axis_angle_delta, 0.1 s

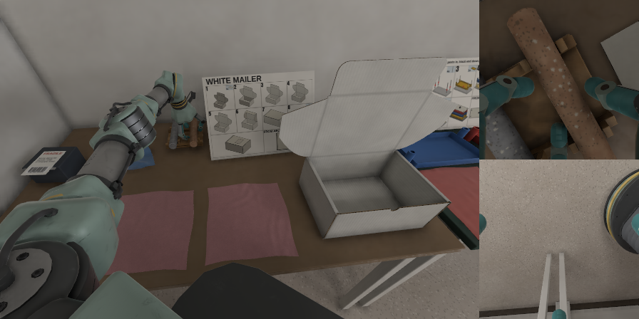R 172 -584 117, 0 0 -100, 0 100 0, 142, tips 0 -82 147, 71 41 147, -71 41 147. L 638 592 42, 29 8 -96, 61 -78 12, 56, tips 0 36 146, 31 -18 146, -31 -18 147. Base. Head 30 42. Camera 98 42 549, 64 37 -67, 50 -87 0

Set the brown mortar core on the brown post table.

right position: 0.0 0.0 0.0
left position: -0.1 -0.1 0.0; gripper: 5.6; thumb: 0.0 0.0 0.0; index: 0.0 0.0 0.1; middle: 0.0 0.0 0.0
base: 0.0 0.0 0.0
